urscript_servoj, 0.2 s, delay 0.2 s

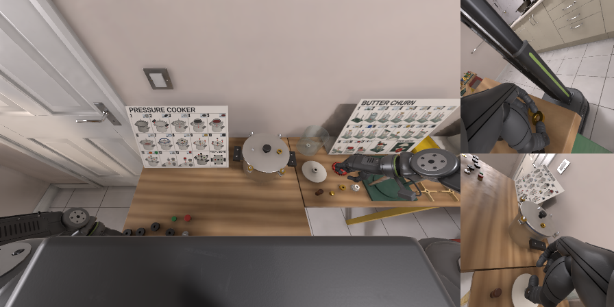R joints 67 104 -95 118 117 -36 -58, 336 -393 203, 0 0 -100, 65 76 0, 8, tips 15 25 91, 14 54 92, 5 36 62, -8 33 55, -18 33 50. L joints 46 90 -115 103 122 -42 -141, 128 399 23, 0 0 -100, 50 87 0, 9, tips 14 -25 90, 15 -55 91, 5 -38 53, -9 -35 47, -18 -35 43. Torso joints 888. Base. Head 0 58. Camera 120 0 694, 53 0 -85, 0 -100 0
servoj([1.1618, 1.8198, -1.6531, 2.0541, 2.0371, -0.6364, -1.0152]) # right
rq_move(231) # right
set_thumb([0.015, 0.025, 0.091]) # right
set_index([0.014, 0.054, 0.092]) # right
set_middle([0.005, 0.036, 0.062]) # right
set_ring([-0.008, 0.033, 0.055]) # right
set_little([-0.018, 0.033, 0.050]) # right
servoj([0.8054, 1.5650, -2.0055, 1.8033, 2.1313, -0.7358, -2.4583]) # left
rq_move(227) # left
set_thumb([0.014, -0.025, 0.090]) # left
set_index([0.015, -0.055, 0.091]) # left
set_middle([0.005, -0.038, 0.053]) # left
set_ring([-0.009, -0.035, 0.047]) # left
set_little([-0.018, -0.035, 0.043]) # left
set_torso([0.888])
set_base([0.000, 0.000, 0.0000])
set_head([-0.0014, 1.0121])

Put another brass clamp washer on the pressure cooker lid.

rq_move(230) # right
set_ring([-0.009, 0.033, 0.054]) # right
set_little([-0.018, 0.033, 0.049]) # right
servoj([0.8899, 1.6483, -1.8634, 2.0517, 1.9587, -0.8316, -2.0755]) # left
rq_move(255) # left
set_thumb([0.015, -0.035, 0.086]) # left
set_index([0.017, -0.044, 0.086]) # left
set_middle([0.005, -0.038, 0.052]) # left
set_ring([-0.008, -0.035, 0.047]) # left
set_base([0.000, 0.000, 0.0002])
